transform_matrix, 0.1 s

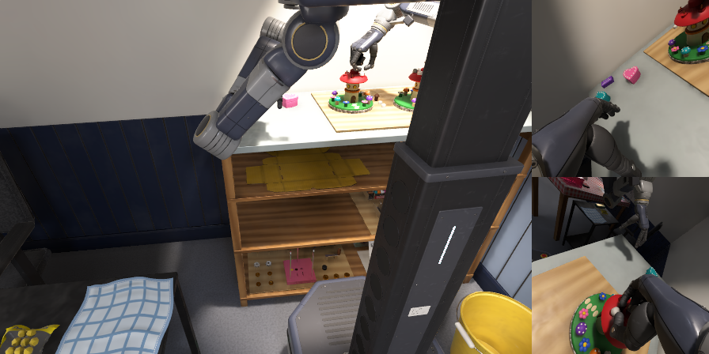R 544 -97 1004, 1 1 -100, -24 97 1, 3, tips 18 33 106, 18 60 108, 7 43 74, -10 40 66, -21 39 59. L 407 234 975, 0 0 -100, -100 0 0, 96, tips 15 12 123, 21 -106 124, 4 -106 125, -13 -107 122, -28 -104 102. Base. Camera -532 367 1303, 83 -8 -55, -11 -99 -3
right matrix: -0.971 -0.241 0.006 0.544 -0.241 0.971 0.010 -0.097 -0.008 0.009 -1.000 1.004; gripper: 0.003; thumb: 0.018 0.033 0.106; index: 0.018 0.060 0.108; middle: 0.007 0.043 0.074; ring: -0.010 0.040 0.066; little: -0.021 0.039 0.059
left matrix: 0.000 -1.000 -0.003 0.407 -1.000 0.000 -0.001 0.234 0.001 0.003 -1.000 0.975; gripper: 0.096; thumb: 0.015 0.012 0.123; index: 0.021 -0.106 0.124; middle: 0.004 -0.106 0.125; ring: -0.013 -0.107 0.122; little: -0.028 -0.104 0.102
base: 0.000 0.000 0.000

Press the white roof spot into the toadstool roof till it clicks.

right matrix: -0.971 -0.241 0.002 0.545 -0.241 0.971 -0.002 -0.098 -0.001 -0.003 -1.000 1.004; gripper: 0.000; thumb: 0.018 0.035 0.106; index: 0.019 0.055 0.108
left matrix: 0.000 -1.000 -0.001 0.407 -1.000 0.000 -0.001 0.234 0.001 0.001 -1.000 0.975
